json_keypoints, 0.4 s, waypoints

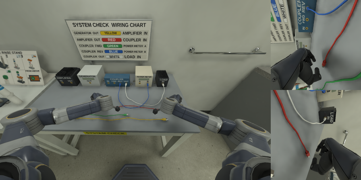R 493 -299 39, -2 -71 -71, 100 -2 0, 12, tips 17 28 107, 18 66 108, 6 44 75, -10 40 66, -21 40 59. L 506 294 39, -4 71 -70, -100 -5 0, 12, tips 17 -28 106, 17 -66 108, 6 -44 75, -10 -40 66, -21 -39 59. Base. Head 0 44. Camera 115 0 563, 72 0 -70, 0 -100 0
{"right": {"points": [494.7, -214.2, 123.7, 476.3, -298.7, 38.9, 508.8, -299.5, 38.9], "thumb": [17.4, 27.6, 106.7], "index": [17.5, 66.5, 108.0], "middle": [6.4, 43.6, 74.6], "ring": [-9.9, 40.2, 65.9], "little": [-21.0, 39.5, 59.3]}, "left": {"points": [510.7, 208.2, 123.2, 490.4, 292.6, 38.9, 522.3, 294.4, 39.0], "thumb": [17.2, -28.0, 106.1], "index": [17.5, -66.2, 108.1], "middle": [6.3, -43.6, 74.6], "ring": [-9.7, -40.3, 65.7], "little": [-20.8, -38.9, 59.4]}, "base": [0.0, 0.0, 0.000], "head": [0.001, 0.767]}

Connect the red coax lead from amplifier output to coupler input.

{"right": {"points": [494.2, -214.5, 82.9, 475.2, -299.0, -1.8, 507.8, -300.0, -1.8], "thumb": [17.4, 28.0, 107.1], "index": [17.4, 66.6, 107.4], "middle": [6.4, 43.7, 74.8], "ring": [-10.0, 40.2, 65.6], "little": [-21.5, 39.6, 58.8]}, "left": {"points": [518.5, 207.7, 83.4, 490.2, 289.6, -1.2, 521.8, 294.4, -1.0], "thumb": [17.2, -27.9, 106.0], "index": [17.5, -66.0, 108.1], "middle": [5.5, -43.7, 74.2], "ring": [-9.7, -40.3, 65.3], "little": [-20.5, -38.9, 59.5]}}
